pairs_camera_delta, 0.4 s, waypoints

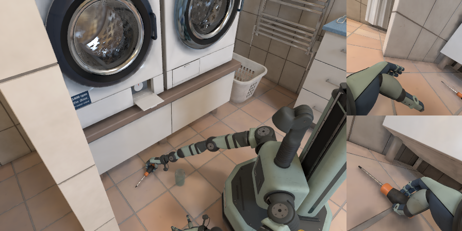R -160 366 1635, -41 79 46, -87 -49 8, 26, tips 14 17 104, 18 57 105, 3 55 105, -11 53 102. L 38 564 1260, -51 -27 82, 81 -47 35, 81, tips 13 10 103, 18 -89 104, 3 -89 105, -11 -90 102. Camera 1380, -1 -75 -67

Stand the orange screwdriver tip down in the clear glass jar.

R: position x=+0 y=+0 z=+0 rotation rx=+0.0 ry=+0.0 rz=+0.1 grip=-15 thumb thumb_x=+1 thumb_y=+27 thumb_z=-10 index index_x=-1 index_y=-16 index_z=-4 middle middle_x=+1 middle_y=-10 middle_z=-3 ring ring_x=+0 ring_y=-5 ring_z=-2 | L: position x=+0 y=+0 z=+0 rotation rx=+0.0 ry=+0.0 rz=+0.1
